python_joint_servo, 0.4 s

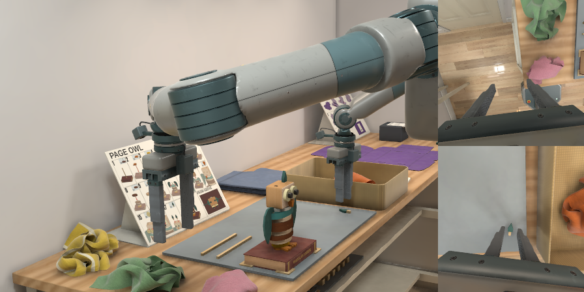R joints 66 66 -100 88 80 -57 -144, 527 -521 62, 0 0 -100, -17 -99 0, 34. L joints 67 68 -79 116 78 -85 50, 499 400 229, -1 0 -100, 4 -100 0, 88. Torso joints 883. Base. Camera -331 1461 680, 55 -81 -20, -83 -55 -3
right.servo_j([1.149, 1.144, -1.752, 1.533, 1.392, -0.996, -2.518])
right.gripper.move(0.034)
left.servo_j([1.164, 1.186, -1.371, 2.018, 1.361, -1.479, 0.866])
left.gripper.move(0.088)
torso.move(0.883)
base.move(0.000, 0.000, 0.000)

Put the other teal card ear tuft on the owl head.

right.servo_j([1.136, 1.134, -1.753, 1.522, 1.387, -0.983, -2.511])
